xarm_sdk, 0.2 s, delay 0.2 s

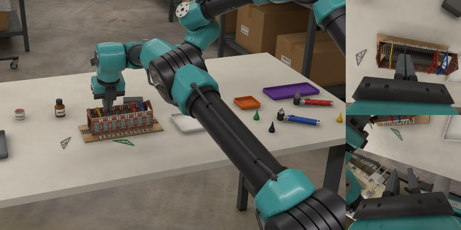R 710 -122 188, 3 61 -79, -33 -74 -59, 22. L 879 6 96, 31 -14 -94, -41 -91 0, 1. Camera -307 872 784, 64 -62 -45, -69 -72 1
right.set_servo_cartesian([710.0, -122.1, 187.9, -143.3, 10.4, -16.7])
right.set_gripper_position(197)
left.set_servo_cartesian([879.5, 6.1, 96.2, 179.9, -20.0, -24.3])
left.set_gripper_position(13)

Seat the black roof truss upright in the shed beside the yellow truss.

right.set_servo_cartesian([710.0, -121.9, 187.8, -143.3, 10.4, -16.7])
left.set_servo_cartesian([879.7, 6.0, 87.6, 180.0, -18.5, -23.8])
left.set_gripper_position(0)
